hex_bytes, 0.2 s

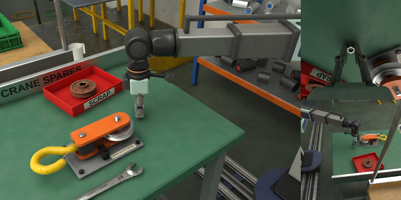R -33 555 709, 0 100 0, 11 0 -99, 18. Base. Camera 581, 0 59 81, 100 0 0

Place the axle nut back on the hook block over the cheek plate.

7EF818692801800738FFF800800800
